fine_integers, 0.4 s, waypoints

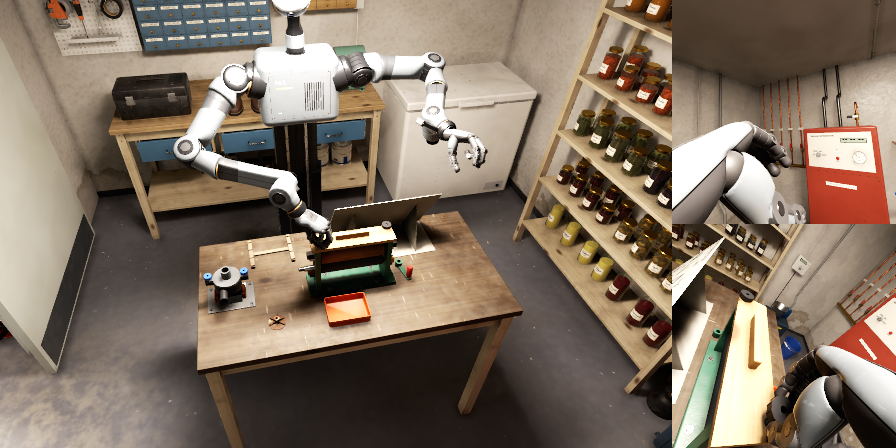R 524 -17 260, 3 3 -100, 50 87 4, 25, tips 17 24 123, 25 65 125, 6 65 124, -14 43 56. L 591 423 550, 81 -13 -58, -52 -62 -58, 45, tips 17 -16 123, 26 -77 125, 6 -77 125, -13 -40 67. Base. Camera 1579 -203 1288, -73 17 -66, 22 98 1
52434,-1665,25968,8046,30144,596,2487,1666,2390,12319,2519,6547,12455,560,6509,12442,-1355,4274,5646,59110,42260,55028,-22719,11815,-12572,4462,1724,-1613,12341,2632,-7742,12468,560,-7709,12479,-1312,-4045,6684,0,0,0

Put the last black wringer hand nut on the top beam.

51956,-1968,25568,8216,30161,559,1002,1862,4074,11878,2422,5780,12258,560,5714,12177,-1344,4278,5638,59076,42362,54935,-22736,11811,-12575,4490,1752,-1582,12322,2628,-7744,12466,560,-7704,12483,-1325,-4052,6601,-2,0,-6
